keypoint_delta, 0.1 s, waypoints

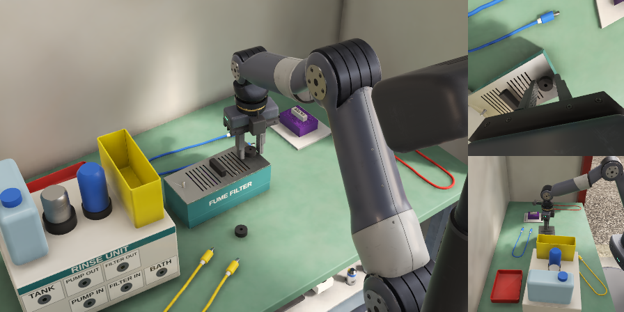R 34 939 1111, 0 100 0, 92 0 39, 36. Base. Camera 1037, 0 65 76, 100 0 0

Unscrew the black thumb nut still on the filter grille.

R500500499497500538501500464 B500500500
